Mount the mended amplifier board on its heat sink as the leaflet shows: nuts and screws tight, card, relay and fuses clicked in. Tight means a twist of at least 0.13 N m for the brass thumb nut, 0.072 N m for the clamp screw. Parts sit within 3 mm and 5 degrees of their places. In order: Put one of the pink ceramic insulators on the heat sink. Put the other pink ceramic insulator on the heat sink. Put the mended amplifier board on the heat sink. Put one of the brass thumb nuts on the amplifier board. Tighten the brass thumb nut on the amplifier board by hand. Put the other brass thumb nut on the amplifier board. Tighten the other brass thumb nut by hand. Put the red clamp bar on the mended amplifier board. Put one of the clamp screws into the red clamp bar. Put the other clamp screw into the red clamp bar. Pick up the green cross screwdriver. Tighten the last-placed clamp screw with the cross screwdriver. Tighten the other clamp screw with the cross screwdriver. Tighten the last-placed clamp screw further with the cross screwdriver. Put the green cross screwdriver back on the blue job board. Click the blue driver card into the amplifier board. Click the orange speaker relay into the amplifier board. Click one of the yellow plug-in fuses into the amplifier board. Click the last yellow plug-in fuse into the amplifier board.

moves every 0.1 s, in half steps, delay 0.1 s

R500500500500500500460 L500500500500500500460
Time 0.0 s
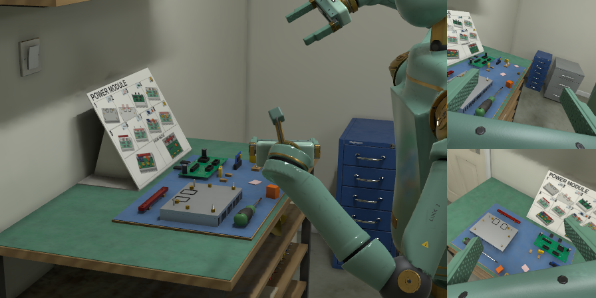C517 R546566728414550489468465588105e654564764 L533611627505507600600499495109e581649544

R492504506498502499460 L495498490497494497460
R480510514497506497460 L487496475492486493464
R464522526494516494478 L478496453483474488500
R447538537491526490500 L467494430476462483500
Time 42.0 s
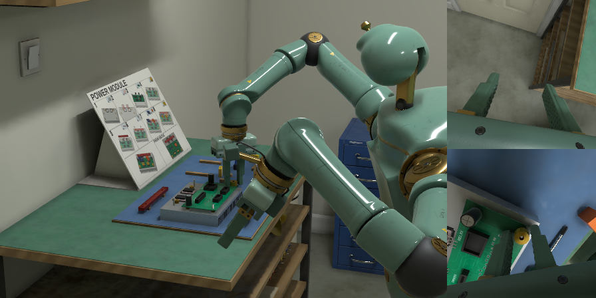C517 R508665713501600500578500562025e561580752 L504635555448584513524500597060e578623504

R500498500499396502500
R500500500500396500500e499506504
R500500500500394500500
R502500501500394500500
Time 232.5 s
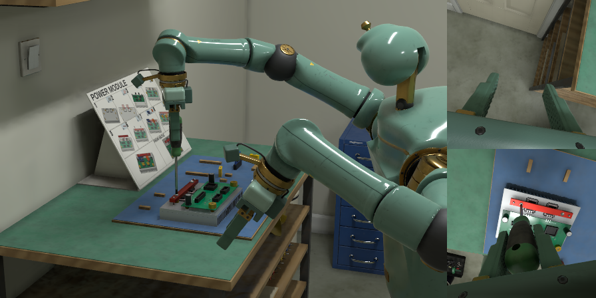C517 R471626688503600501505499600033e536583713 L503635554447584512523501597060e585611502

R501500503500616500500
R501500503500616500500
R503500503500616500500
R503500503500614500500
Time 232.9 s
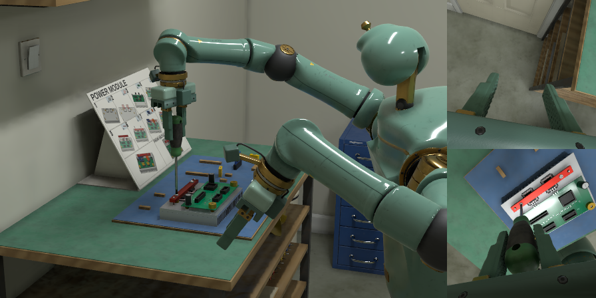C517 R472626688502600499579499562033e537583716 L503635554447584512523501597060e585611502

R501500503500616500500
R502500501500616500500
R504500501500616500500
R504500501500616500500
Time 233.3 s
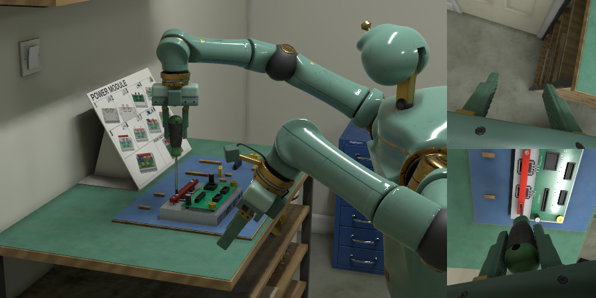C517 R472626688500600498596500471033e537583719 L503635554447584512523501597060e585611502

R502500501500618500500
R502500501500616500500
R502500501500616500500e504498506
R502500501500608500500
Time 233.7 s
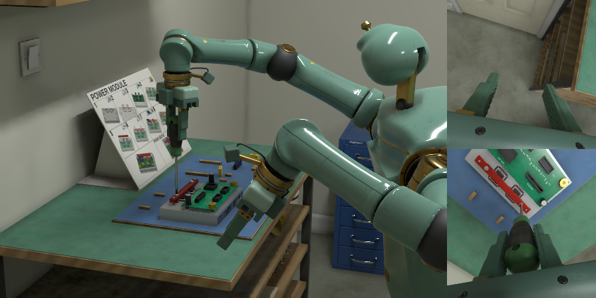C517 R473626688498600499542500409033e538584721 L503635554447584512523501597060e585611502

R502500501500568500500
R502500501502526501500
hold
hold
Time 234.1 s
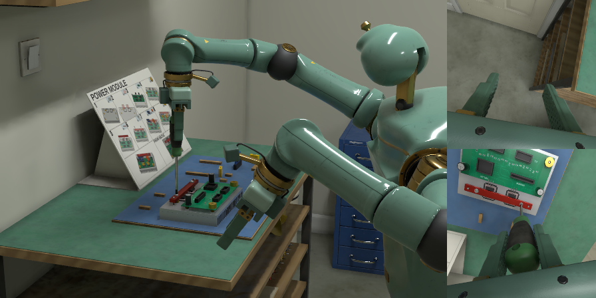C517 R473626688497600499522500402033e538583721 L503635554447584512523501597060e585611502

R501490503502492501500
R501482503502478501500
R499482502502440501500
R500492500500404500500
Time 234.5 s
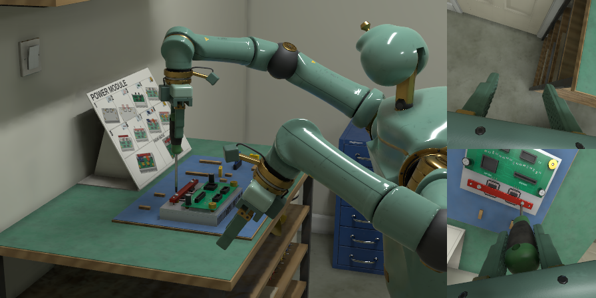C517 R472624688498600499551500414033e538582720 L503635554447584512523501597060e585611502

R498498499500386500500
R497498501502382501500
R500498500502380501500
R500498500500382500500
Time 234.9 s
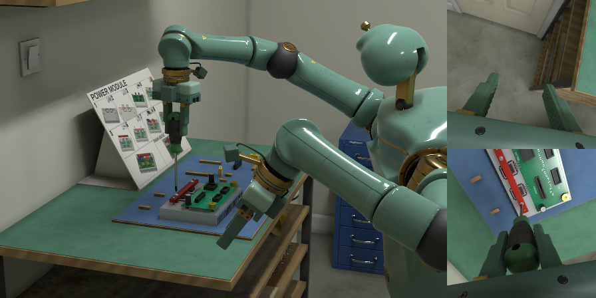C517 R472624688500600498599500483033e538582718 L503635554447584512523501597060e585611502

R498500499500382500500
R498500499500380500500
R499500497501380503500
R501500498501380503500
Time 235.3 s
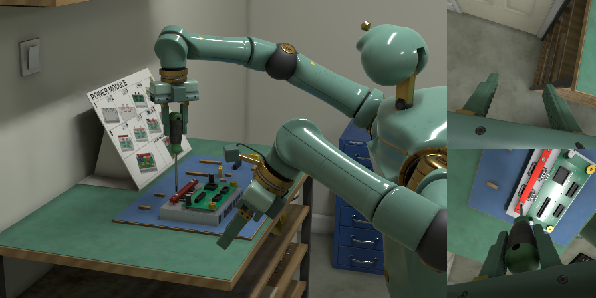C517 R471624688502600499582499557033e537582715 L503635554447584512523501597060e585611502

R501498498500382500500
R501498496500382500500
R501498496500380500500
R501498496500380500500
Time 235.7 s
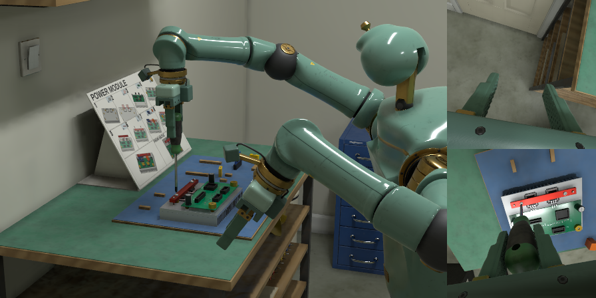C517 R471624688503600501498499600033e537582713 L503635554447584512523501597060e585611502

R503498497500380500500
R503498499500382500500
R503498499500382500500
R503500497499380502500
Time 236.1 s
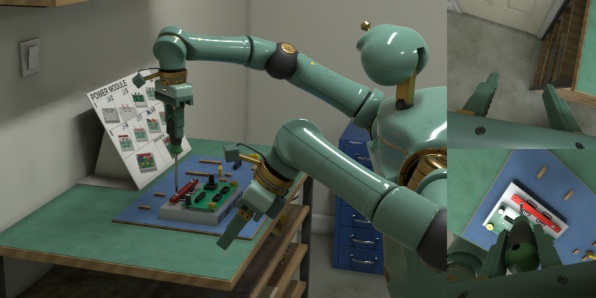C517 R472624687502600503429500571033e537581712 L503635554447584512523501597060e585611502

R504500499499380502500
R506500502500382500500
R504500501500380500500
R504500501500390500500
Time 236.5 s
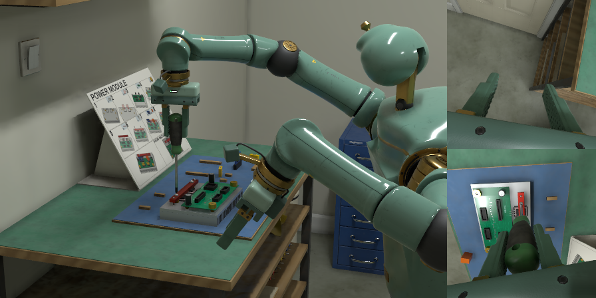C517 R472625687499600503402500480033e538580715 L503635554447584512523501597060e585611502

R504504501500432500500
R502510501
hold
R503504499
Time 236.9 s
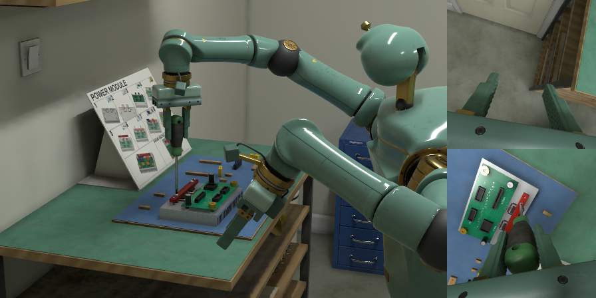C517 R472626687499600503408500461033e538580716 L503635554447584512523501597060e585611502

hold
hold
R500502500500506500500
R500500500500520500500
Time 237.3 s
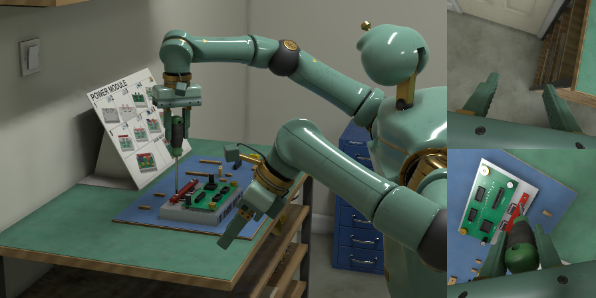C517 R472626687498600503407500462033e538580716 L503635554447584512523501597060e585611502

R500500500500558500500
R499500497498596499500
R499500497498614499500
R498500499500620500500
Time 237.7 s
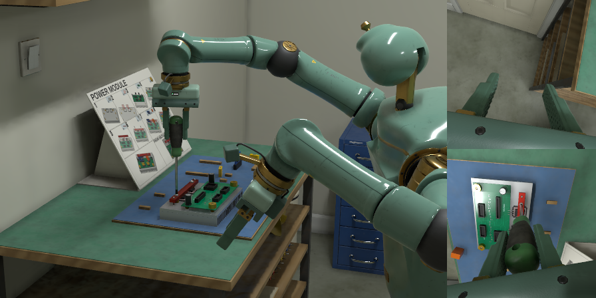C517 R472626687501600504405499532033e537581714 L503635554447584512523501597060e585611502

R498500499498618499500
R499500502498620499500
R499500502498618499500
R499500502498618499500
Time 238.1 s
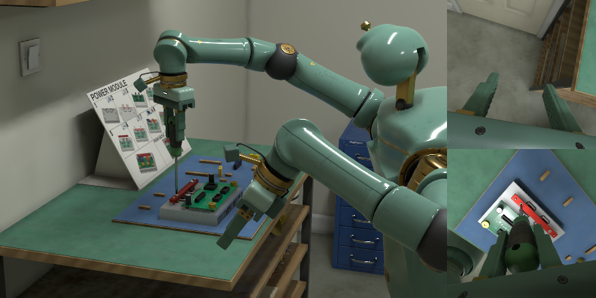C517 R471626687503600502455499589033e536582713 L503635554447584512523501597060e585611502

R501502503500620500500
R501502503500620500500
R501502504500620500500
R501502504500620500500
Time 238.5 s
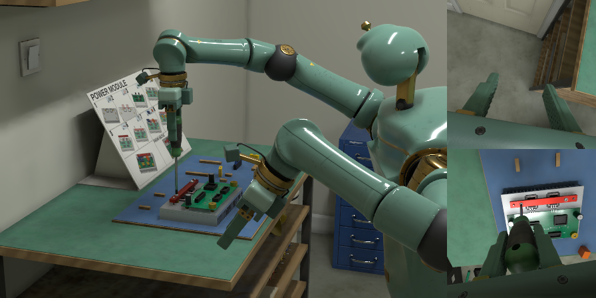C517 R471626688503600499550499587033e536583714 L503635554447584512523501597060e585611502

R501502503500618500500
R503502503500620500500
R503502503500620500500
R501502503500620500500
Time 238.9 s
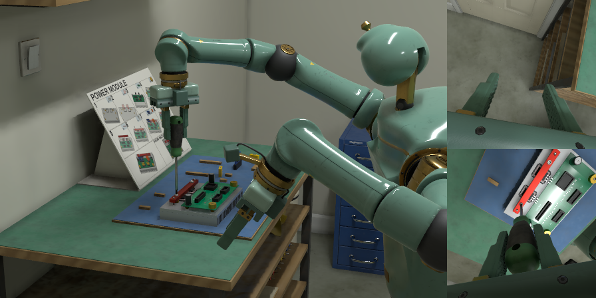C517 R472626688501600498596499528033e537583717 L503635554447584512523501597060e585611502

R501502503500620500500
R503502503500620500500
R504502501500620500500
R502502501500620500500
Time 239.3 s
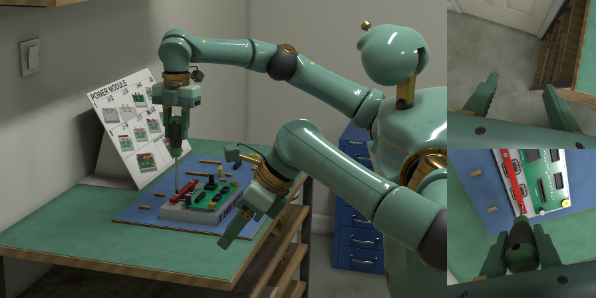C517 R472626688499600498583500444033e538584720 L503635554447584512523501597060e585611502

R502502501500620500500e504496506
R502502501500610500500
R502502501500570500500
R501502503503526499500
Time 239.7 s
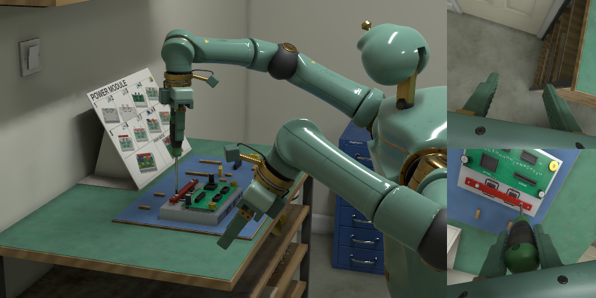C517 R473626688497600499522500403033e538583721 L503635554447584512523501597060e585611502

hold
R501502503
R501500503502498501504
R501492503502492501500
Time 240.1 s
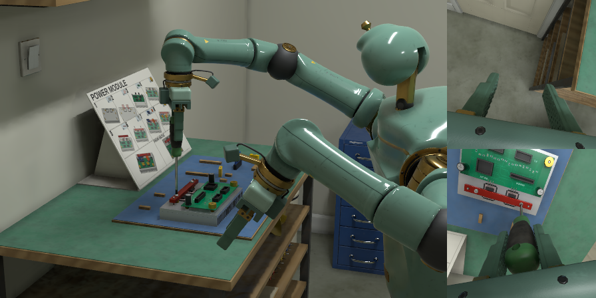C517 R473626688497600499523500403033e538583721 L503635554447584512523501597060e585611502

R501484503502478501500
R499484502502440501500
R500490500502404501500
R498496499500386500500
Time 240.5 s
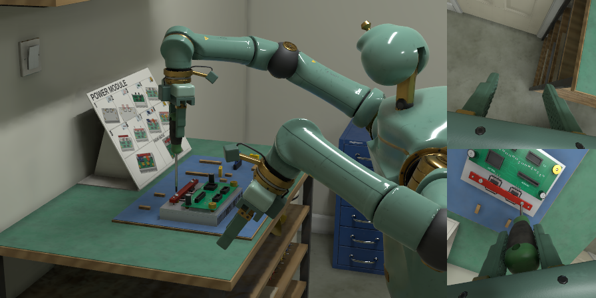C517 R472624688498600499559500419033e538582720 L503635554447584512523501597060e585611502

R497498501500380500500
R499500502499380502500
R500500500501380503500
R498500499502380501500
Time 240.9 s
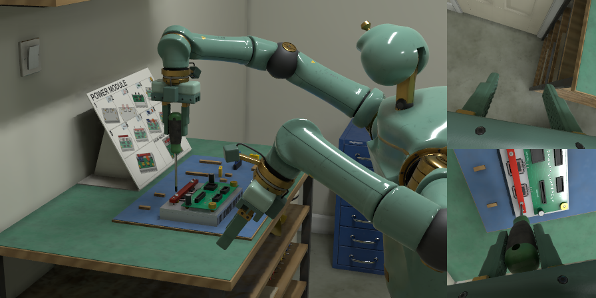C517 R472624689500600498600500505033e538582718 L503635554447584512523501597060e585611502

R499498497502380501500
R499498497500380500500
R501498498500380500500
R501500498500380500500
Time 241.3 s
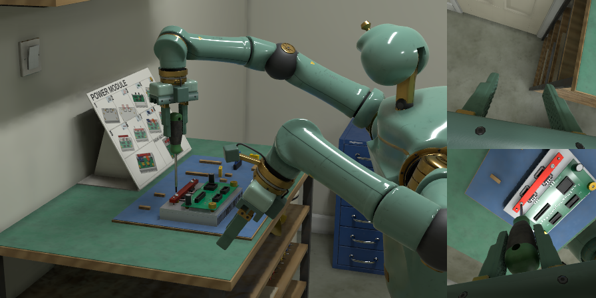C517 R471624688503600499568499573033e537582714 L503635554447584512523501597060e585611502

R501500496500382500500
R501500496500382500500
R501498496499380502500
R503498499499380502500
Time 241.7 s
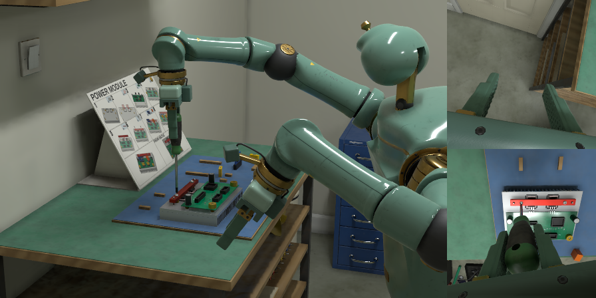C517 R471625687504600501488499599033e536582712 L503635554447584512523501597060e585611502

R503498499500380500500
R503498499500380500500
R503498497500380500500
R505498497499380502500
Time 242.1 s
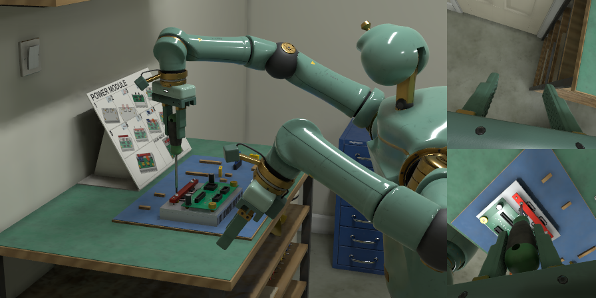C517 R472625687501600504410500543033e537581712 L503635554447584512523501597060e585611502

R506500500500382500500
R504500501500382500500
R504500501500390500500
R504506501500434500500
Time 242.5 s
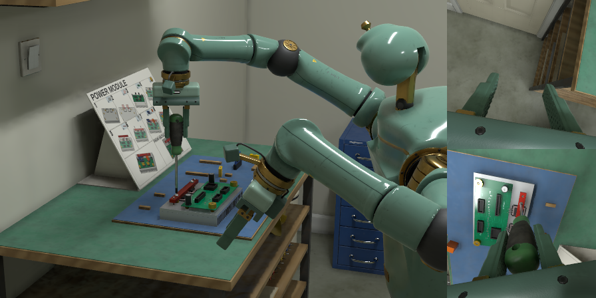C517 R472625687499600503407500464033e538580715 L503635554447584512523501597060e585611502

R503510503
R500508500500498500500
hold
hold
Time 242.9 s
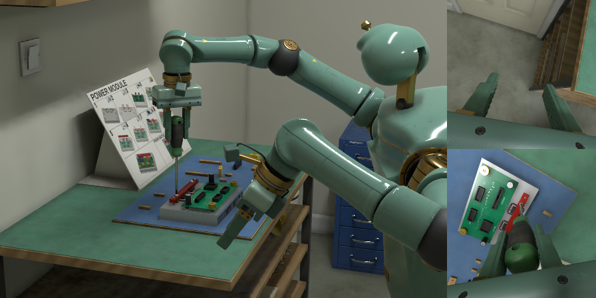C517 R472626687499600503408500461033e538580716 L503635554447584512523501597060e585611502

R502504501
hold
hold
R500502500500506500500
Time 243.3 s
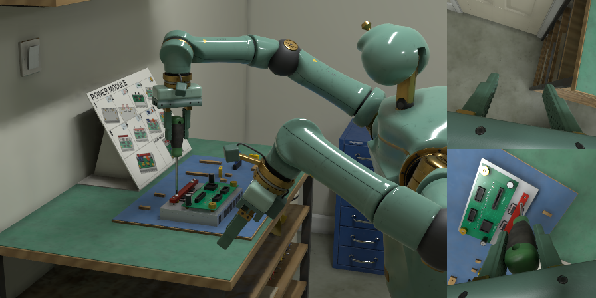C517 R473626687498600503408500461033e538580717 L503635554447584512523501597060e585611502

R500502500500518500500
R500502500500548500500
R499502497500576500500
R498502499501590498500
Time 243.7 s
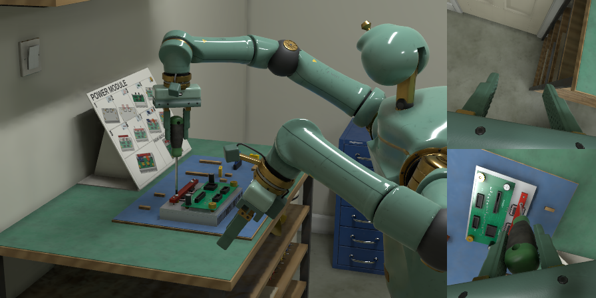C517 R472626687499600504400500492033e538580715 L503635554447584512523501597060e585611502

R498502499498594499500
R500502500498596499500
R500502500500594500500
R500502500500594500500
